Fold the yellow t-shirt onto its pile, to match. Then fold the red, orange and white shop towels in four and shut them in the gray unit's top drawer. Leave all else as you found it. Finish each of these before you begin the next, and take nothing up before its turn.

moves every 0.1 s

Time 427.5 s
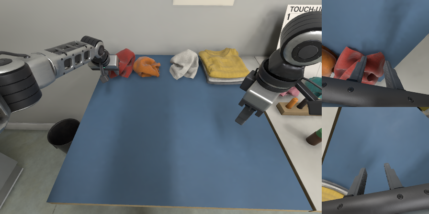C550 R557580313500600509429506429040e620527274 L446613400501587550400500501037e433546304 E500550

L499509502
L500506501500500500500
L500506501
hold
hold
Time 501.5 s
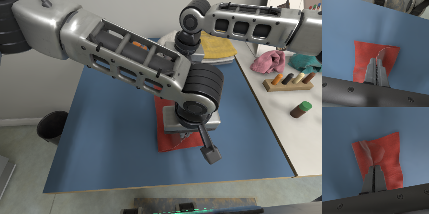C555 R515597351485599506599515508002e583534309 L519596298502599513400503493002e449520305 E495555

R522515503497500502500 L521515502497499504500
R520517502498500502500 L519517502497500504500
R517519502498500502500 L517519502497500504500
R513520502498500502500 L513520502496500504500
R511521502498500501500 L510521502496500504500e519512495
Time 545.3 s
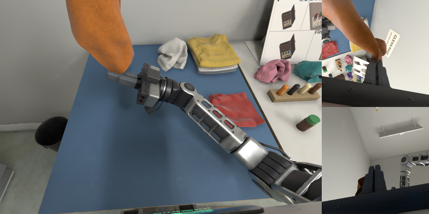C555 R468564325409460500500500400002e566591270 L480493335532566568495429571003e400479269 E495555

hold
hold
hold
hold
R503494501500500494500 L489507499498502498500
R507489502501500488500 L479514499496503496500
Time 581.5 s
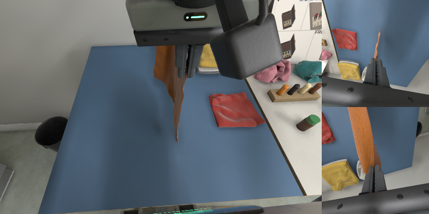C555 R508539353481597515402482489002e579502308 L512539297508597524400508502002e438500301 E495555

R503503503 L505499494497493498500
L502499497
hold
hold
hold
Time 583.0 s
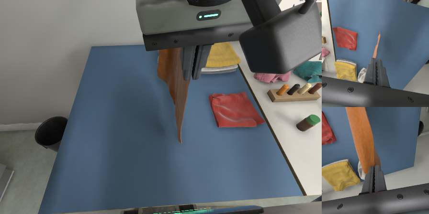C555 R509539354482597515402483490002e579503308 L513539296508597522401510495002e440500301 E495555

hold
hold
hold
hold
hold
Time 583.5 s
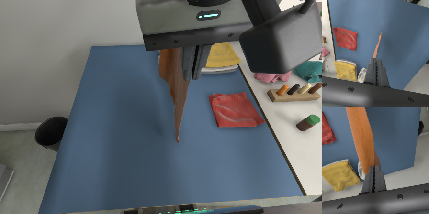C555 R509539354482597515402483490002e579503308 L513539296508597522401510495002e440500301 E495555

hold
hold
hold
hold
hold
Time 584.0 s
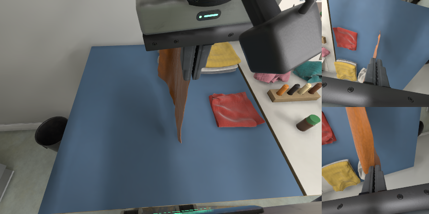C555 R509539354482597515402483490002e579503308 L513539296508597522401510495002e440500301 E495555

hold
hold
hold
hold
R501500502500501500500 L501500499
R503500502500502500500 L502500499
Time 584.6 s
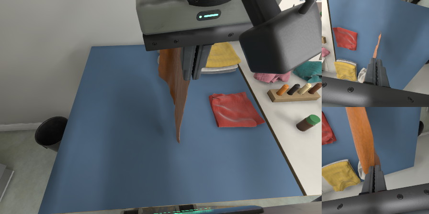C555 R509540354482597515402483491002e579503308 L513539296508597522401510495002e440500301 E495555

R505500502500505500500 L505501499
R507500502499507499500 L507501498
R508501502498509499500 L508501498
R509501503497511499500 L509501498
R511501503497512499500e502496498 L511502498
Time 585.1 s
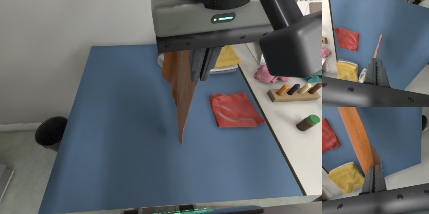C555 R513540354485598513401484504002e580503308 L517540296508597522401510495002e443500301 E495555

R513501503496513499500e503497498 L513502498
R514502503496515499500e504498498 L514502497
R514502503496515499500 L514502497
R513501503496515499500 L513502498
R513501503496514499500 L513502498
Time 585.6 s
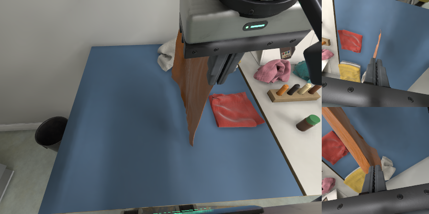C555 R519541355489599508405487530002e581502307 L523541295508597522401510495002e450499301 E495555

R512501502496513499500 L512502498
R511501502497512499500 L511501498
R509501502497510499500 L509501498
R507501502498508499500 L508501499
R505501501499506499500 L505501499
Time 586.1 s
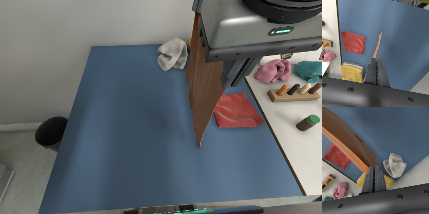C555 R524542355492600503413492548002e582502307 L529542294508597522401510495002e455499300 E495555

R503500501499504499500 L503500499
R502500501
R500500501 L501500500
hold
hold
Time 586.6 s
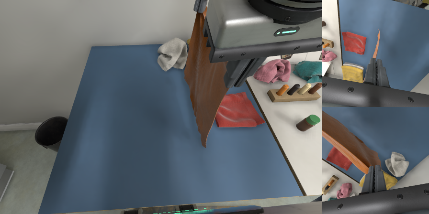C555 R525542355493600502414493551002e582502307 L530542294509597522401510495002e456499300 E495555

hold
hold
hold
R498505500501500501500 L497505499
R495510500 L495510499
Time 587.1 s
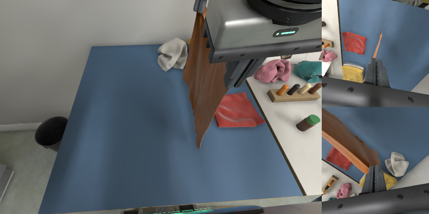C555 R525543355493600503414492551002e582503307 L529542294509597522401510495002e455500300 E495555

R494512500500500501500 L494512499
R493512500500500502500 L493511499
R489513500 L489512499
R485514499501500502500 L485514499
R482515499501500502500e494504503 L482515499
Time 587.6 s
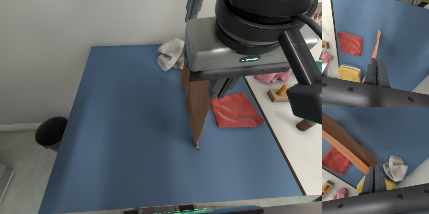C555 R520550355490599503415490551002e581506308 L524549294509597522401510495002e450503302 E495555

R482514499501500503500e494503503 L482514498
R483514499501500503500 L483514498
R483515499501500503500 L482515498
R481515499501499502500 L481515498
R479515499501499502500 L480516498499500500500
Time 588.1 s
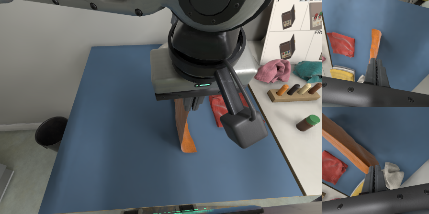C555 R510557354485599504415485550002e577509310 L515557293509597522401510495002e441508303 E495555

R479516499501499502500 L480516498
R480517500502499503500 L480516498
R480517499502499503500 L479516498499500500500
R480516499502498503500 L479517498
R480516499 L480516498
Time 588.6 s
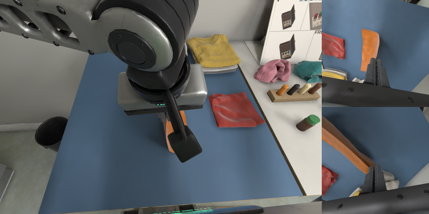C555 R499566353481598506414480548002e571514313 L504566293509597521401510495002e430514303 E495555

R480516499502499502500 L480516498499500500500
R481515499502499503500 L481515498
R482513500502498503500e490505502 L482514498
R483512500502498502500e488503502 L483512498499500500500
R483512499502498501500 L482512498
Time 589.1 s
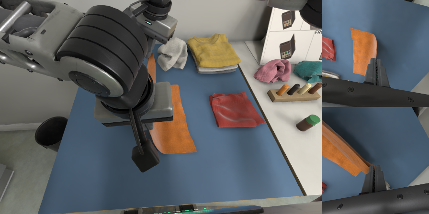C555 R489574353477597508414476545002e565517314 L494573292509598520401511495002e419519300 E495555

R482513499502498502500 L482513498e480506492
R482513500502498502500 L483513498e481505492
R483513500502498502500 L483513498499500500500e482507491
R483512499 L483512498e482508490
R486509500502499501500 L485509499e485506491
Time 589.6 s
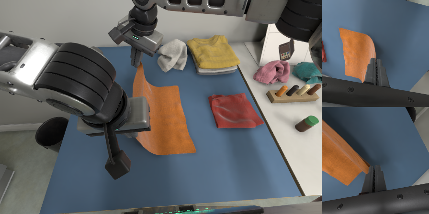C555 R480582352474596509413473542002e558522315 L484581291510598519401511495002e408524295 E495555

R489506500 L488506499e488504492
R491504501501500502500 L490504499e490501493
R491504500501500502500 L491504499
R491503501 L491504499
R491503500 L491504498
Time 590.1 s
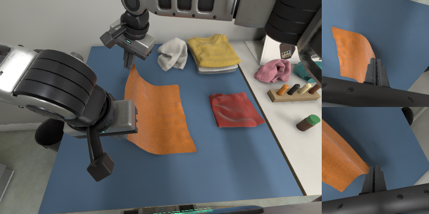C555 R475583352472595510414470541002e554524315 L479583291510598519401511495002e402524291 E495555

R494502500501500501500 L494503499
hold
R501500502501500500500
hold
R501499501
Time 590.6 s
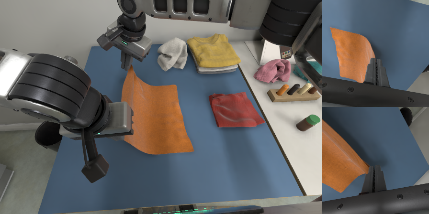C555 R473584352472595511414470540002e553524315 L477584291510598519401511495002e401525290 E495555

hold
hold
R510502503 L510502501499500501500
R518505504500499501500 L520505502499500502500
R523507504500497501500 L525507503500500503500
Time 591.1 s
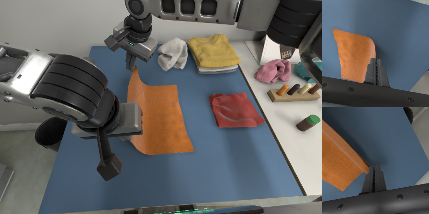C555 R477586352471595510413469539002e557525315 L482585291508598518401509495002e406526293 E495555

R522507504500497501500 L524507503500500503500
R519509503500497501500 L521509502499499504500
R517511503500497501500 L518512501499499506500
R517513503500497502500 L517513501499499507500
R516513503500496502500 L517513502499499507500
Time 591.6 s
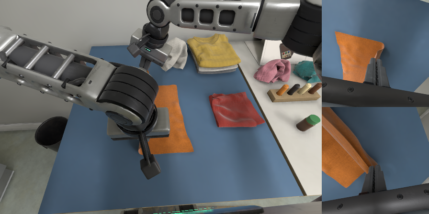C555 R487591353468594508412467535002e566529314 L492591293498598517400499493002e422529301 E495555

R516513503500496501500 L517513501498499507500
R516512503500496501500e511506498 L517513501498499507500
R516512503501497502500e514506497 L517513502499499507500
R516513503501497502500e513507497 L517513502499499507500
R516513503500496501500e511506497 L516513501499499506500
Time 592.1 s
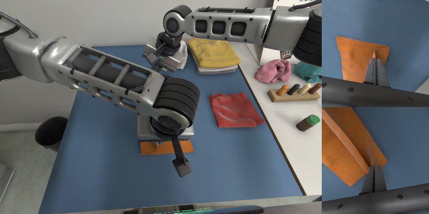C555 R495598354465594506411465529002e572533312 L501598294485598515401486491002e439532304 E495555

R515512503500496501500 L516512501499499505500
R515513503501497502500 L515513501499499505500
R515513503501497502500 L516513500498499505500
R515512503500496502500 L516513500498499504500e525505498
R515512503500496502500 L516512501499499504500
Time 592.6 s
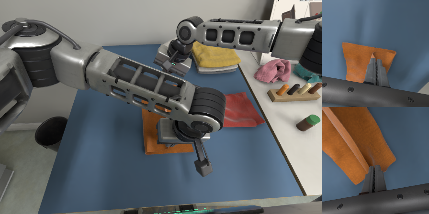C555 R502605355462593503410463523002e577537311 L508605295477596513403478490002e452536304 E495555

R515512503501497502500 L515512501499500505500
R515512503501497502500 L516512500499500505500
R515511503501496502500 L516512500499499504500
R515511502501496502500 L516512500499499504500
R515511503501496502500 L515512500499499505500
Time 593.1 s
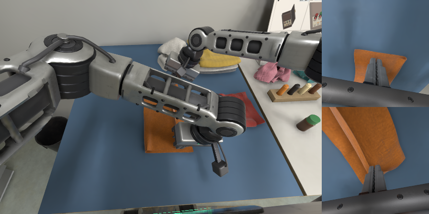C555 R510612356459591501410460517002e582541308 L516612295468594511405469489002e464540301 E495555

R514510503501496502500 L514510500500500504500
R508506503 L509506499500500502500
R504502502501499501500 L504502499
hold
hold
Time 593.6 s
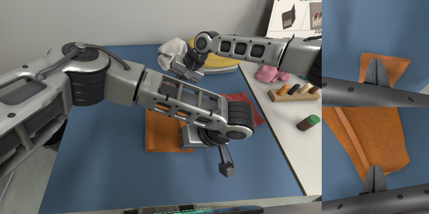C555 R513614356457590500410458514002e584544307 L519614296465593511406467489002e469542299 E495555

hold
R505499500501499500500 L504500497
R510500499502497500500 L506500496499500499500
R513500498502497500500 L507500495
R513500498502497500500 L507501495500500498500
R513501498502497500500 L507501495500500498500
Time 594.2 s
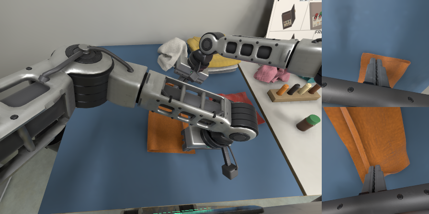C555 R517614355458591500410458509002e588544305 L521614294467594511406468489002e471542298 E495555

R512501499502497500500 L507501495
R508500500 L505500496
hold
hold
hold
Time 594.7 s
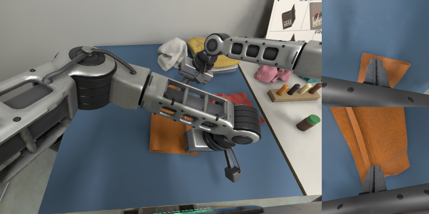C555 R520615354458591500410458506002e590544304 L523615294468594512406469489002e472543298 E495555

R503500502501500500510 L503499499499500499507
R505500502501500500516 L505499499500500498516
R505499501 L505498500
R504499500500500500503 L505498500500500499503
R506498500e503495500 L506498501500500498500
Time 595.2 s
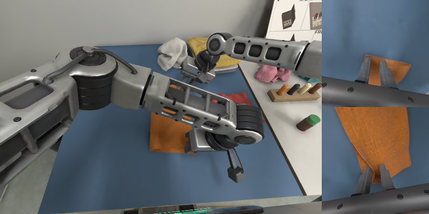C555 R522614355458591500410458506021e591544303 L525614293470595511405471489021e472543298 E495555

R508498500500500500503 L508498501500501496503
R509497500 L509497501500501495500
R509496500 L509496501501501495500
R508492501501498499500 L509493501501501494500
R508489501502497497504 L509489501500501493504
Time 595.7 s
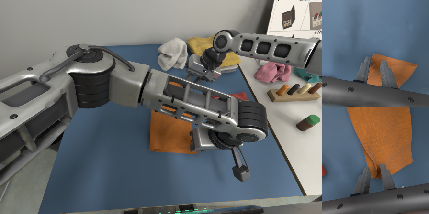C555 R527612355458591501409458504028e594541302 L529612294480597513402481490028e472542298 E495555

R509487501503496496500 L508487501500501493500
R509487500503495496500 L507486501501501493500
R507484496504492497500 L501484500501505493500
R505483491505490497503 L494482500500508494503e482488508
R504481489506489496500 L490482501500510494500e477486509
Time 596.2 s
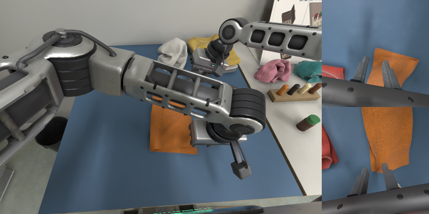C555 R531603353464593503407465489031e598536301 L530603294493599514400493499031e465538301 E495555

R504482489505489496500 L490482501500511494500
R504481490505488497500 L490481501500511494500
R504482490505489497500 L491482500500509494500
R503489494503493498500 L494489500500506496500
R501497498
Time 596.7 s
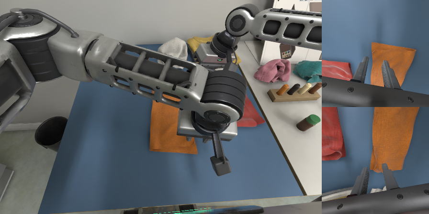C555 R533595349469595505409471470031e603531298 L526595294505599515401503515031e454533304 E495555

hold
hold
R501500491502493499503 L492501500500507500500
R502501482505485498505e509496493 L484502501501515500503
R503501478506482498500e510496492 L479503501501519499500
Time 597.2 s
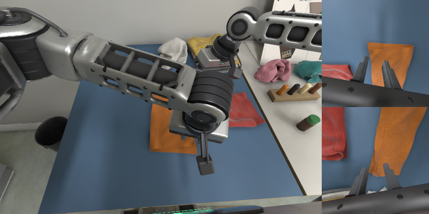C555 R533596344470595505413474457036e604531297 L522596294507599515404503528034e450533304 E495555

R503501479505482499500e511497491 L479503501501519499500
R503502479505482498500 L480503501501519500500
R502501479505482498504 L481502501502519500500
R503500479506482498500 L480502501501519499500
R503501479505482499500 L479503501501519499500
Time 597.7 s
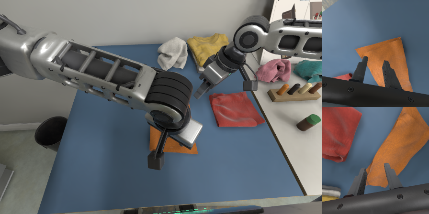C555 R534596333471596505432483429040e610530292 L511597295514598513420503560034e435531304 E495555

R503502480505482498500 L480503500501519499503
R502503479505483498504 L481503500501519500500e477493495
R498506477505483498500 L486506501502518500500e482494496
R494510475504483498500 L491509502503518500500
R492512474504484498500 L494512501503518501500
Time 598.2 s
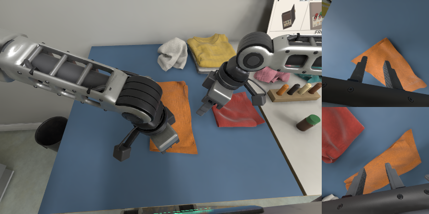C555 R533599320473596504458492410044e613531289 L503600295518598511445501584037e424529302 E495555

R491512474504484498504 L494512501502518501500
R492513474504484498500 L494512501502518500500
R492513474504484498500 L493512501503519500500
R492512474504484498500 L494512501503519500500
R491512474504483498504 L494511501503518501500
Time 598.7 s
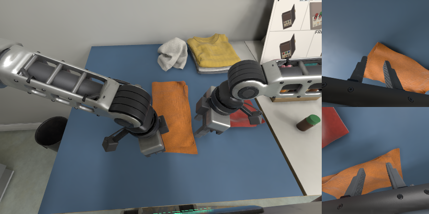C555 R529606307475597504486501401052e611534290 L500607296521597509477496597037e421531300 E495555

R491512474504483498500e492505507 L494511501502518501500
R492512476504485498500 L494511502502517500500
R495512484502491498500 L496511501502510500500
R498512492 L499511500501504500500
R499511496 L501511500
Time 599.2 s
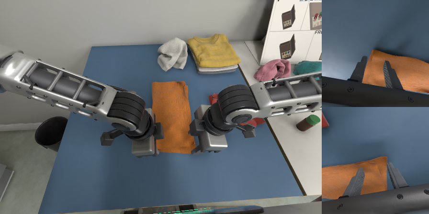C555 R526613298478597504504505400052e608538293 L498613296522597508496493600037e419532300 E495555

R499511497 L501511500
R499511497 L501510500
R499511497 L501509500e504503501
R499507498 L501506499
L500502500
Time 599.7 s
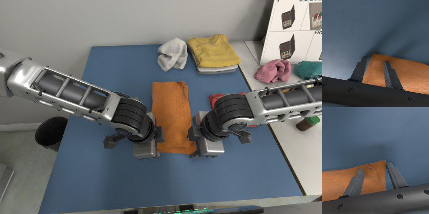C555 R526617297478597504504505400052e607541293 L498617296522597508496493600037e421534300 E495555

hold
R500502500
hold
R500502501 L500501501
R500502502500500500492 L500501502500500500497
R500502504 L500501503
R500502505501500500494 L500501504500499500495
